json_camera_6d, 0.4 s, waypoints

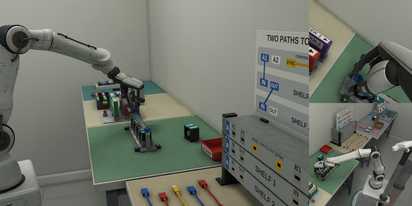R -100 25 1610, 8 96 26, 97 -14 21, 0, tips 4 48 177, 39 77 177, 8 63 99, -14 59 89, -31 58 80. Base. Camera 530, -4 -97 -25
{"arm": {"position": [-0.100, 0.025, 1.610], "rotation": [-0.236, -0.237, 0.942, 0.968, -0.139, 0.208], "gripper": 0.000, "thumb": [0.004, 0.048, 0.177], "index": [0.039, 0.077, 0.177], "middle": [0.008, 0.063, 0.099], "ring": [-0.014, 0.059, 0.089], "little": [-0.031, 0.058, 0.080]}, "base": [0.000, 0.000, 0.000]}

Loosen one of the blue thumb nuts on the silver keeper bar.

{"arm": {"position": [-0.099, 0.026, 1.610], "rotation": [-0.237, -0.237, 0.942, 0.968, -0.140, 0.208], "gripper": 0.016, "thumb": [0.020, 0.038, 0.177], "index": [0.024, 0.089, 0.177], "middle": [0.008, 0.063, 0.099], "ring": [-0.014, 0.059, 0.089], "little": [-0.030, 0.058, 0.080]}, "base": [0.000, 0.000, 0.000]}
